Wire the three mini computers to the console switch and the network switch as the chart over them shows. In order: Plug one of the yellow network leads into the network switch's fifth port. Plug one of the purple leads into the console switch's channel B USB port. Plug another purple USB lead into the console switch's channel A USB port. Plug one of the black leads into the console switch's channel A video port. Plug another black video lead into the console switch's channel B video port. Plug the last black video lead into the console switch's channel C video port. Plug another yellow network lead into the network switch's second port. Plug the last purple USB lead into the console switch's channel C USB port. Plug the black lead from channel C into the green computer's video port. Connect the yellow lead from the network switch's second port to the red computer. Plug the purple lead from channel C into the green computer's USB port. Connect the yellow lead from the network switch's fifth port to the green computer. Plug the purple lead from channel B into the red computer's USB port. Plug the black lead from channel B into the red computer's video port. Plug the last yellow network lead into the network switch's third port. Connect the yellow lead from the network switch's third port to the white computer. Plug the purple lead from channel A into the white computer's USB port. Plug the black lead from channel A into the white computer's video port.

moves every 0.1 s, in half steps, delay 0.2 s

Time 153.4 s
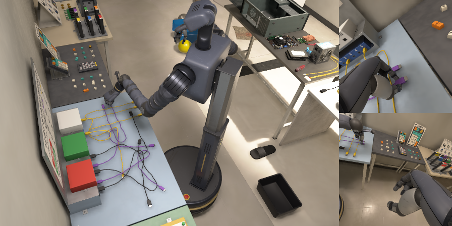C547 R532782673498598480400500509016t515525625i515569626m507543574r490540566l478539560e616775649 L416849588496600508590500544001t515464624i516440626m506456567r490460560l479460554e483797526

hold
Lm500499497r500499498l500499498
hold
hold
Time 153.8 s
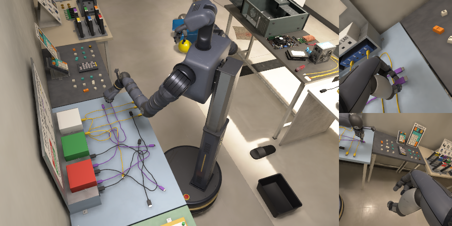C547 R532782673498598480400500509016t515525625i515569626m507543574r490540566l478539560e616775649 L417845588496600508590500544001t515464624i516440626m507456565r490459558l478459552e483797526

Lr499498499
L498500502t504469486i506533484
L493492514t504472488i505530486
L485484531t504474489i505528487e473478521
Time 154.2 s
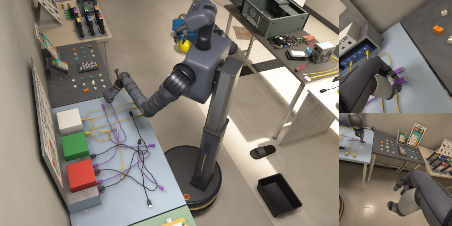C547 R532782673498598480400500509016t515525625i515569626m507543574r490540566l478539560e616775649 L417845588496600508590500544001t515464624i516440626m507455563r490458556l478458551e483797526

L478474549t504476490i505527488e453462534
L474468547500498500500t504477490i504526489e451454536
L488470497504484500500t504477491i505525490e476484501
L503478434506468502500t503478491e502520456
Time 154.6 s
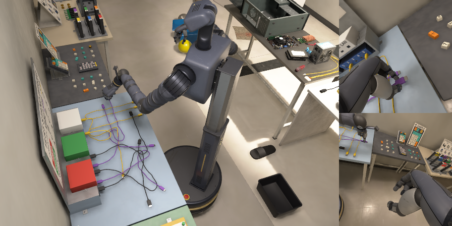C547 R532782673498598480400500509016t515525625i515569626m507543574r490540566l478539560e616775649 L413841596496600508590500544002t515464624i515440626m507455563r490457556l478458551e475790533

L517488393508462504500t503478492i505524491
L523490379508460506500
L527496375506460506500t503479492
L527498377504460506500i505523491
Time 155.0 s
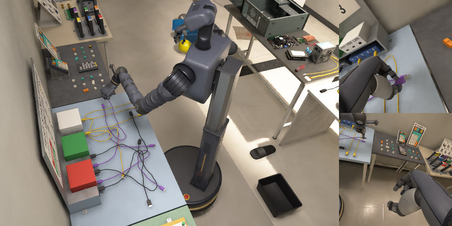C547 R532782673498598480400500509016t515525625i515569626m507543574r490540566l478539560e616775649 L413837585493599511580499560002t516464624i515440626m507455562r490457556l478458551e476794524

L527500377502460506500e537526420
L527500377502460508500e539520422
L527502375504460508500t507480492i490521490e551520432
L527504375502460508500t507484494i489517492
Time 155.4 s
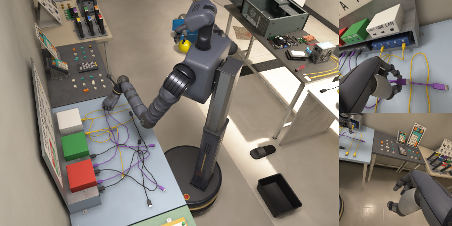C547 R532782673498598480400500509016t515525625i515569626m507543574r490540566l478539560e616775649 L418836559485598512559499581000t513463624i530444626m507455562r490457556l478458551e484801507

L527506377502460508500i492520491
L527508381500460508500
L527510381500460508500
L525510381500460508500t505478492i504524490
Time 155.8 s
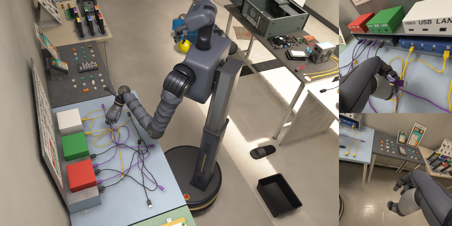C547 R532782673498598480400500509016t515525625i515569626m507543574r490540566l478539560e616775649 L424837529474596509529499596001t508465624i515441626m507455562r490457556l478458551e498805489

L519510387500460506500e536496456
L510510403498460506500t500478492
L495512432498462504500t503478492i500521491e510504512
L484514459498466502500e498510540
